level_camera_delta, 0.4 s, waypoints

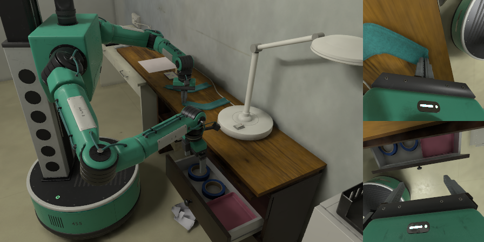R 65 776 905, 7 100 4, 47 0 -88, 106. L 26 773 1383, 0 100 0, -100 0 8, 2. Camera 1080, 1 55 84, 100 -2 0

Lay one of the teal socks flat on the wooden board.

R500500500 L593370504500500500498
